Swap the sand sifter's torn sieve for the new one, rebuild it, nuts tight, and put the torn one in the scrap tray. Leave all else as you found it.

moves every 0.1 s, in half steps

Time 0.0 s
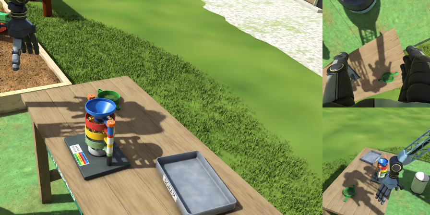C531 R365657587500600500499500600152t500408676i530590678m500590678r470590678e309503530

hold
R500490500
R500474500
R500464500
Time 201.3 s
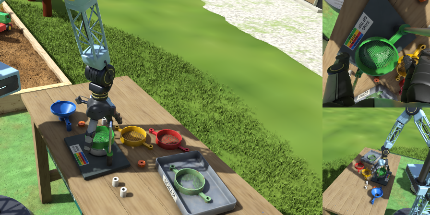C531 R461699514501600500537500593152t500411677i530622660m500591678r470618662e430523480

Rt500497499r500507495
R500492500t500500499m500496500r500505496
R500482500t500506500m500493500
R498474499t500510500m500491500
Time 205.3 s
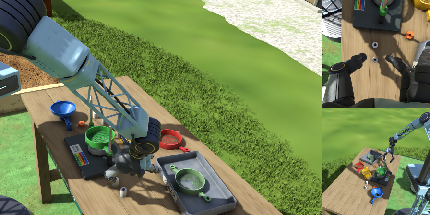C531 R491700460478591536585499553053t500461676i530623659m500537678r470625657e430553410

R512524479503508505500
R508528486
R502532491
R500526497
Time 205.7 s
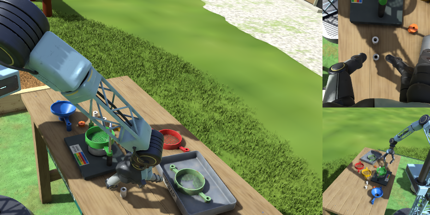C531 R492706458477590538586500551053t500461676i530623659m500537678r470625657e432559408

hold
R500502500
hold
hold
hold
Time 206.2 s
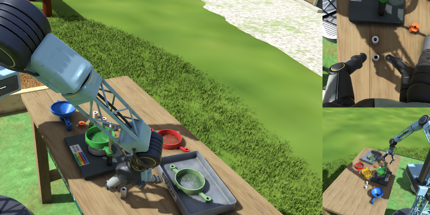C531 R492707458478590538586500551053t500461676i530623659m500537678r470625657e432560408

R500506500t500503500i500502498m500497500
R500514500t500507500m500493500
R500516500t500510500m500490500
R500516500t500503499i500502498m500495499r500499501
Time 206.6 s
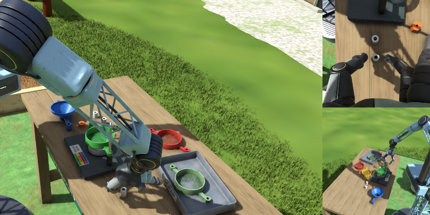C531 R493710458478590538586500551043t500466676i530622659m500532678r470625657e433562408

R500516500t500500501m500500501r500500499
R500516500t500501500i500503497m500499500r500500499
R500516500t500506501m500495501r500501499
R499514502t500510500m500491500
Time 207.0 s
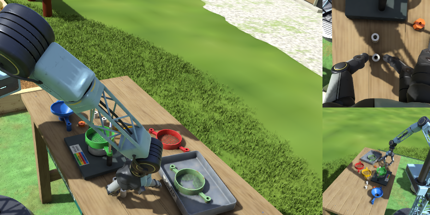C531 R493713458477590538586500551038t500468676i530621660m500529678r470624657e434565408

R499508502t500512500m500489500
R500502500t500502499m500497499r500499501
Rt500506498i500502498m500491497r500496504
Rt500502500i500503497m500498500r500499500
